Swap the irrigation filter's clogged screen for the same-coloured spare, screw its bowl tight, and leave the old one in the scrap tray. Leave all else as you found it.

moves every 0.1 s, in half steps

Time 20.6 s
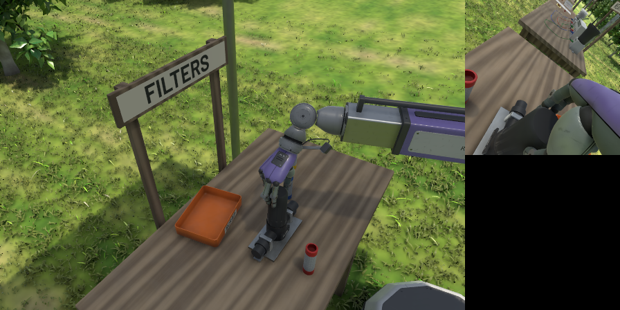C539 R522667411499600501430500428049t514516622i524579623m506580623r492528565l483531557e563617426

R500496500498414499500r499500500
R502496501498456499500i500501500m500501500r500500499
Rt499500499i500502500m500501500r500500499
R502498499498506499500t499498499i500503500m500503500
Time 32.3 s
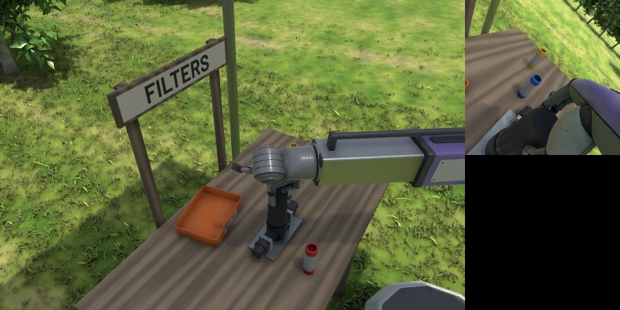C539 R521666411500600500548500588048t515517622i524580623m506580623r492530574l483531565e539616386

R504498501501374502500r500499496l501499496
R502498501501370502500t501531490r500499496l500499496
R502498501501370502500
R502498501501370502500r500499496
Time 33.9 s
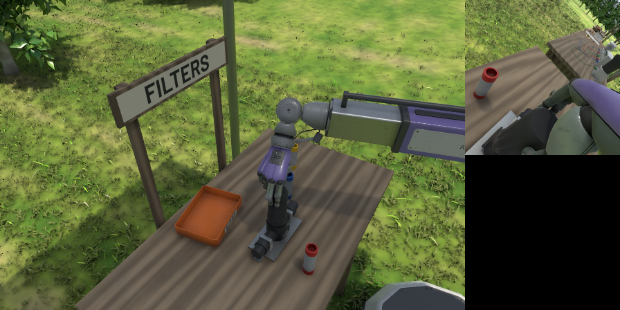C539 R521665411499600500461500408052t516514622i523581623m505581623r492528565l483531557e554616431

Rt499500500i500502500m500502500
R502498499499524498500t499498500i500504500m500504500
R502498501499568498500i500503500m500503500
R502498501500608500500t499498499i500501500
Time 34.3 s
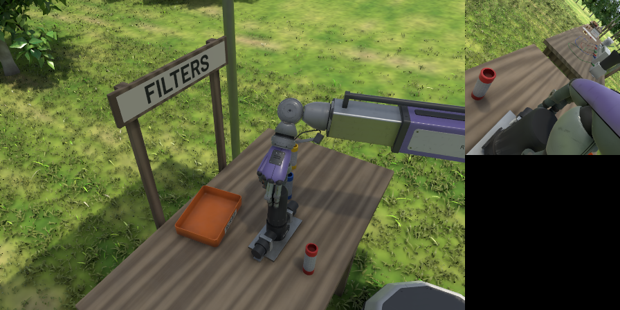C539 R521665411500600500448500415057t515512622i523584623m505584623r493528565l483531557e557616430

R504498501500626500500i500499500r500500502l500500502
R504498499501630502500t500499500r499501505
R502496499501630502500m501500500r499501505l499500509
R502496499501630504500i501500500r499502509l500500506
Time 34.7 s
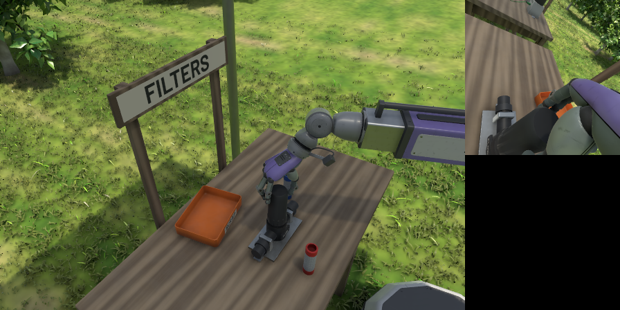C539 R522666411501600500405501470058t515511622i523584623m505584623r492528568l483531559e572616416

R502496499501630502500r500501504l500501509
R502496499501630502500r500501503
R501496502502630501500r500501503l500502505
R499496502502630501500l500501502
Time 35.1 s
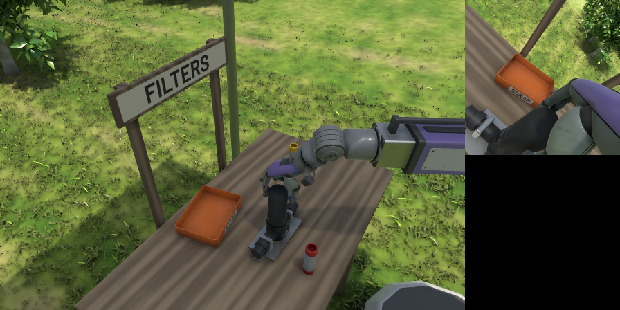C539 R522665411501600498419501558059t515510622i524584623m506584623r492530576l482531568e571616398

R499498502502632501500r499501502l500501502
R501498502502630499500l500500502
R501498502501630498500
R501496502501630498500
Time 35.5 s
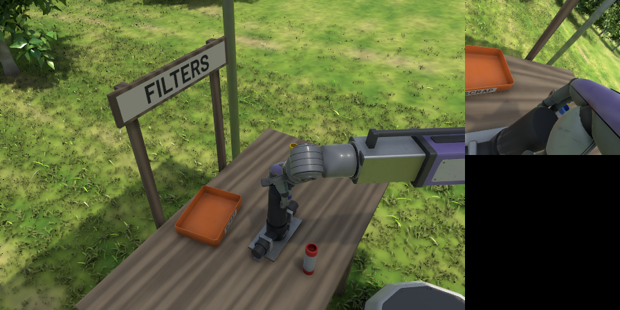C539 R522665411499600499479501598059t515510622i524584623m506584623r491531578l482532570e554616386

R501496502501632498500
R502496501501606498500t500503500i500497500m500496500
R502498501501562498500t500507500i500494500m500493500
R502498501t500510500i500491500m500490500
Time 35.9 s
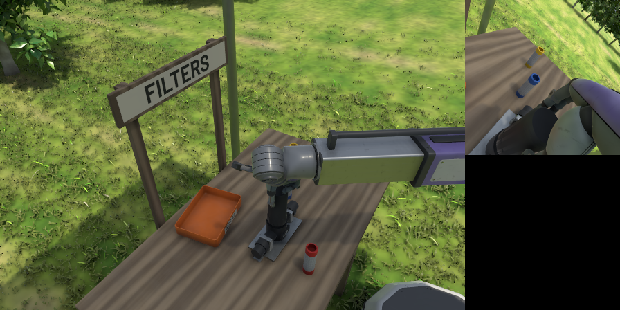C539 R521665411499600500553501585054t515513622i524582623m506582623r491531578l482532570e536616387

R502498501499506498500t500504500i500501500m500499500
Rt501510499i499496500m500495499r500499498l501500499
Rt502523494i498489499m500488496r501499496l501500497
Rt503531491i498483498m499482495l502499496
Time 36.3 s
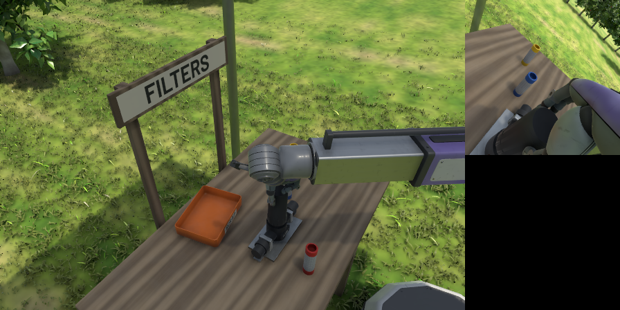C539 R521665411500600500556500583050t515516622i524581623m506581623r491531578l482532570e535616387

R502498501500492500500r500499496l502499496
R502496501500454500500t503532490i498482498m500481495r500499496l502500496
R502496501501410502500r500499496l501499496
R504496501501380502500r500499496l501499496
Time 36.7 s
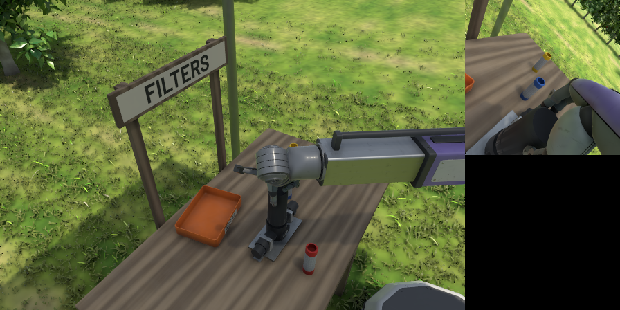C539 R521665411500600499532501595048t515516622i524579623m506579623r492530573l484531563e541616386

R502496499501372502500r500499496l501499496
R502496499501370502500r500499496
R502494499501370502500r500499496
R502494499501370502500r500499496l500501499
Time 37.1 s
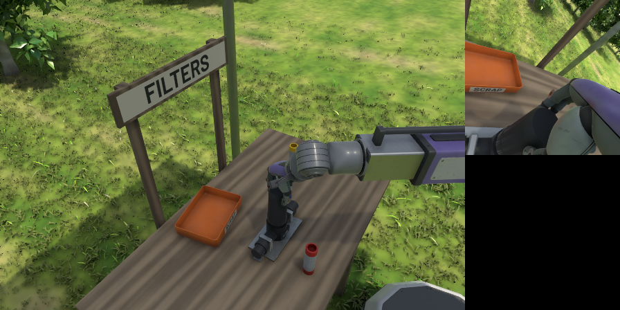C539 R522665411501600499452501588048t515516622i524579623m506579623r492528569l484530559e563616390

R502494499501370502500
R502494501499370504500
R502494501499372504500r500500497l500501499
R502494501499372502500
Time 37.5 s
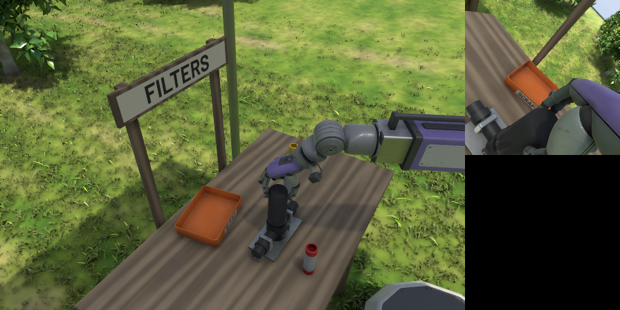C539 R522665411501600500403501523048t514517622i524580623m506579623r492528566l483531558e574616406

R502492499499370502500
R502492499496370501500
R502492499496370501500r500501498
R502492501498370501500
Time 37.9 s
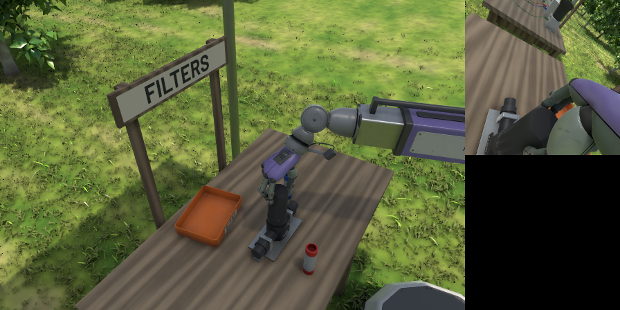C539 R522664411500600501412501452048t514516622i524579623m506579623r492528565l483531557e567615423

R501494502498376501500
R501496502498416499500
R500496500498460499500
hold
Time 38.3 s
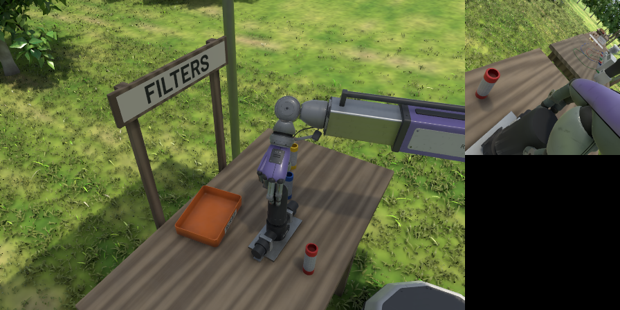C539 R521664411499600501462500407048t514516622i524579623m506579623r492529564l483531557e553615431

hold
R502498501t505533489m499482495
R502494501498504501500
R503488503498512501500
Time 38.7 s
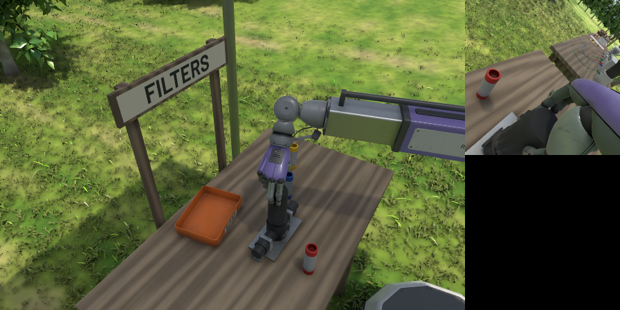C539 R521664411500600500462500407048t516516622i524579623m506579623r492529564l483531557e553615431

R505474503498522501500
R505462503500532500500
R504450501500538500500t502533490
R502444501500542500500
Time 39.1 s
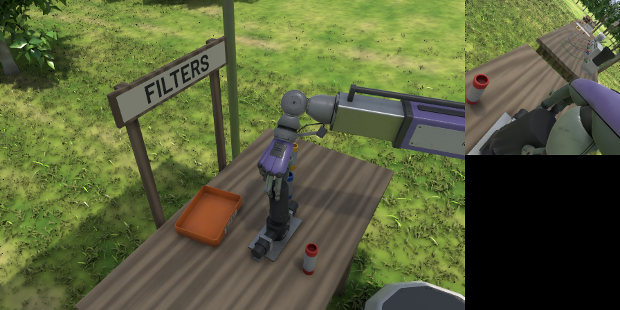C539 R522659411500600500449500414047t517516622i525579623m505578623r492529564l483531557e558610430

R502442501500542500500
R502442501500544500500t501532490m501483496
R502444501500542500500
R502442501500542500500t500531490i497484498m501484496
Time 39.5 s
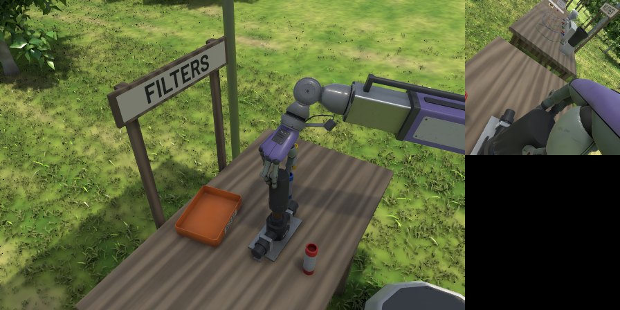C539 R522649411500600500427500432047t516516622i525579623m505578623r492529564l483531557e564601426

R499440498500542500500
R491432490500542500500
R470444471500542500500t502530491
R443470448500540500500
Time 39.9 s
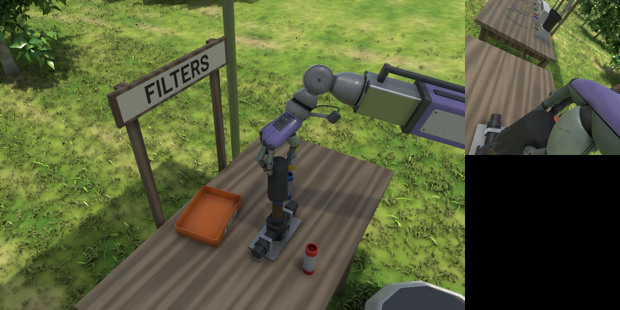C539 R519636409501600500410501457048t514516622i524579623m505579623r492529564l483531557e566592419

R423506431501540502500
R417532425501540502500
R422552428501540502500
R425566433500540500500
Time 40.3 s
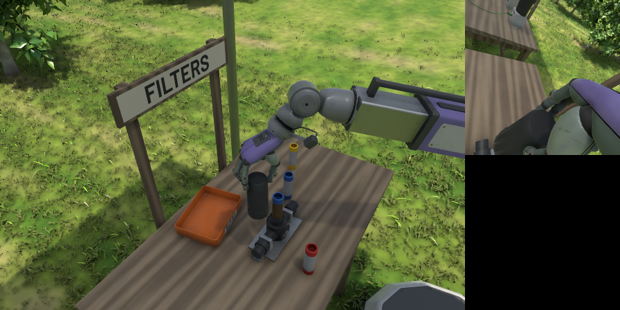C539 R504640396501600500402501482048t514516622i524579623m505579623r492529564l483531557e555595403

R433578439500540500500
R440590445501540502500
R451598454501540502500
R459606462501540502500
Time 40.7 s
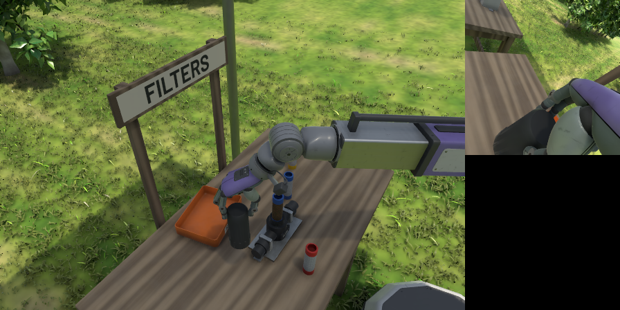C539 R492657385501600500400501508048t514516622i524579623m505579623r492529564l483531557e545608388

R470608471500540500500
R482606480500536500500
R493588490500530500500
R499564496501520502500
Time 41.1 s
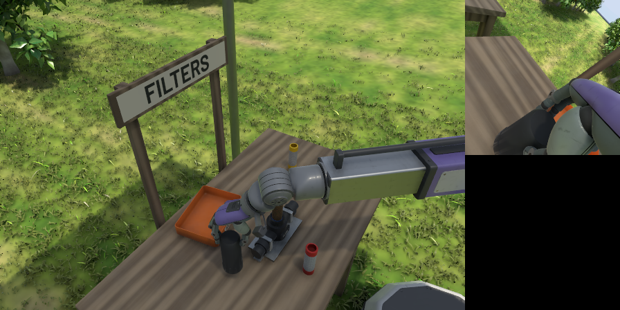C539 R488674381501600500404501529048t514516622i524579623m505579623r492529564l483531557e540625379

R502540499501512502500
R502530501
R502518501t501515497i499492499m501492498
Rt500501500i500501500m500501500r500500499
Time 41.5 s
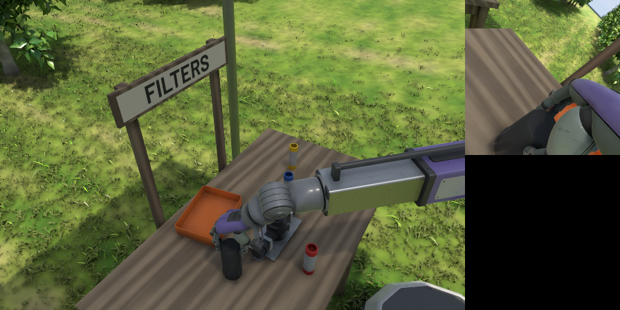C539 R487682380500600500407500536048t515516622i524579623m505579623r492529564l483531557e540630377

R503510503499502498500t500499500r500500501
Rm500501500r499500500
Rt499500500i499500500m500501500r500500499
Rt500499500i500501500m500501500r500500499
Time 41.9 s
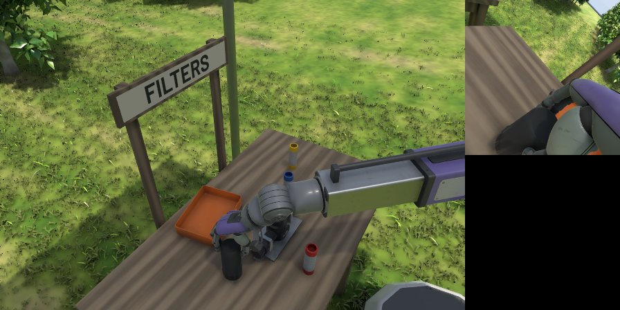C539 R487684380501600500407501537052t515514622i525581623m505581623r492529565l483531557e539631377

Rt500496500i500505500m500505500r501500500
Rt500491499i499507500m500508500r500500503l499501504
Rt500493500i499507500m501506500r499502509l499500506
Rt500497500i499502500l499500510
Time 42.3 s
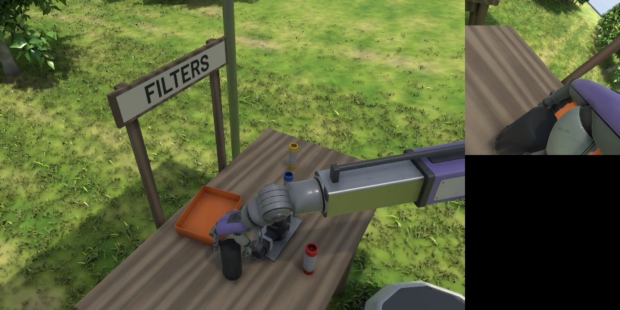C539 R488684381501600500407501537066t515507622i524588623m505587623r492529568l482532560e539631377

R502480501t500501500i500499500m501500500r499502509l500501507
R502458501t501500500i501500500r499501506l500501508
R506440505501504502500t500503500i500497500m500496500
R513436509499512504500t500506500i500496500m500495500
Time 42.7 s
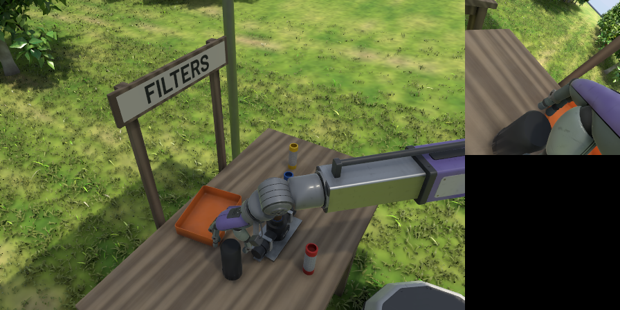C539 R488678381501600500407501538065t515507622i524588623m506587623r491531578l482532569e540626377

R527442519496524507500t500510500m500495500
R543448533492534509500t500503500i500496500m500495500
R554456542491540511500t500501500i500496500m500495500
R560462547491542511500t500499500i500496500
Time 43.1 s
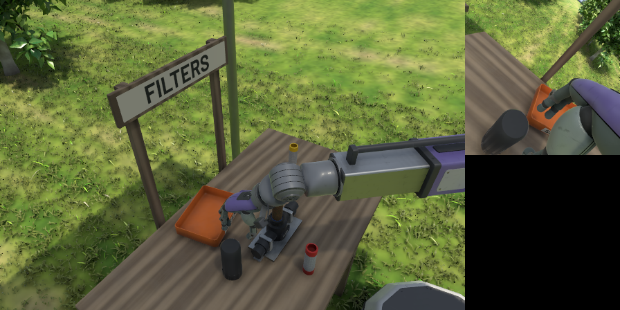C539 R494668386495600496416498555053t515513622i524582623m506580623r491531579l482532570e547619379

R560466547493542511500t500502500i500496500
R560468547493542511500t500503500
R561472549493542511500t500502500i500499500m500498500
R563474548491542511500t500499500m501500500
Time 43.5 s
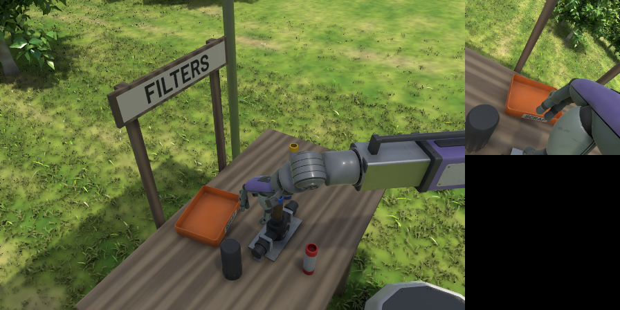C539 R505662394486599493435496575048t515515622i524578623m506578623r491531579l482532570e558616382

R563476550491542511500t500502500
R563478548491542511500t500505499i500497500m500498499r500500498
R561482550493542511500t500499500i500499500m499500500r500500499
R561488550493542511500t500499500i500501500m499501500
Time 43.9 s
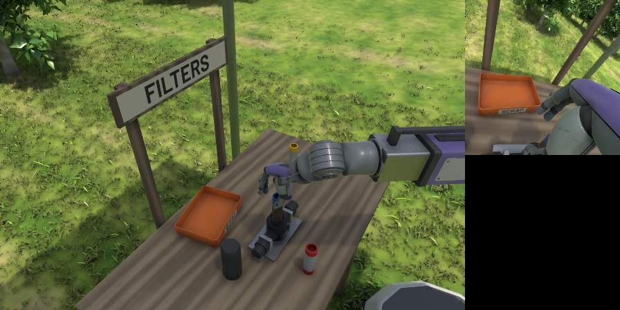C539 R516658403476597492458497591044t515518622i524577623m506577623r491531578l482532570e568613386

R557498550493542511500t500499500i500501500m500501500
R547514544493538511500t500501500
R526528530495528506500
R507536515497518503500i500499500
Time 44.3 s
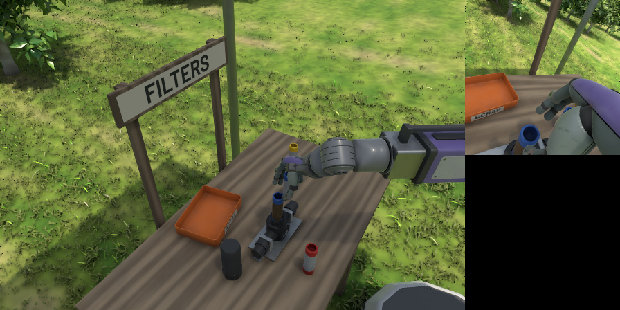C539 R524660411468595495481499598046t515517622i524578623m506578623r491531578l482532570e574616389

R493538504t500503500i500496500m500496500
R490538501t500507500i500492500m500493500
R492528500t500510500i500490500m500490500
Rt500511500i500491500m500489500
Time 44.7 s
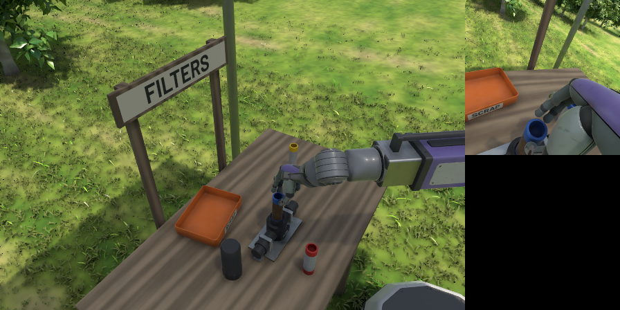C539 R522667412468595495484500599034t515523622i524571623m506571623r491531578l482532570e571621389

R500502500t500509500i500494500m500496500
Rt500499500i500498500m500501500
Rt501507498i499494499m500497499r500500498l501500499
Rt501515495i499490498m500492497r501499496l501499496
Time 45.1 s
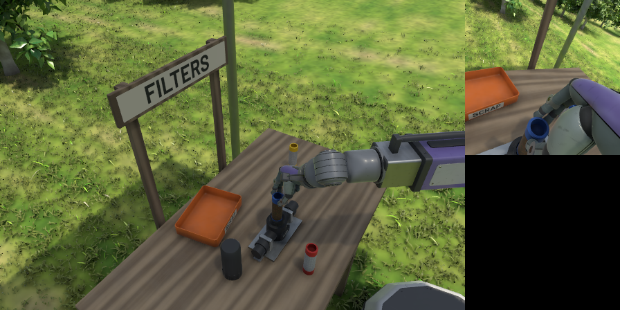C539 R522668411468595495484500599028t515525622i524567623m506568623r491531578l482532570e571622388

Rt502521492i498488497m499489496l502499496
Rt502517494i499491498m500493497r500499496l502499496
Rt502518494i498489497m500491497r500499496l501500496
Rt502518494r500499496l501499496
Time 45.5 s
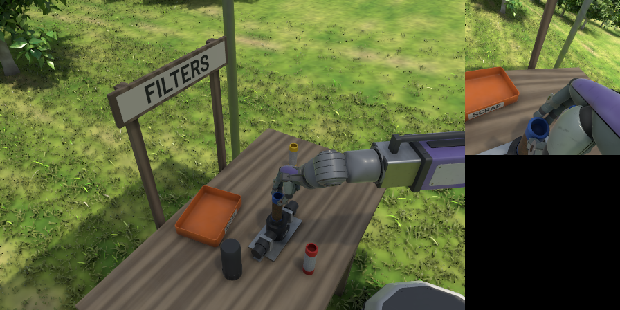C539 R522668411468595495484500599025t515527621i524567623m506566622r492530574l484531564e571622388

Rt502519494i498488497r500499496l501499496
R502494501t502520494r500499496l501500496
R502478501r500499496l500500497
R501464502t503521493m499491497r500499496l500500498
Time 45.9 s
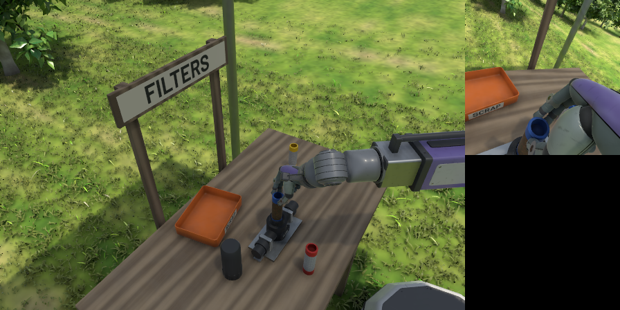C539 R522667411468595495484500599025t515526622i524566623m507566622r492529569l484531559e571621388

R493454504500502500500i498487498m499490497r500499496l500500498
R476456511r500500496
R446468521500504500500i498487497l500501499
R417482531500506500500
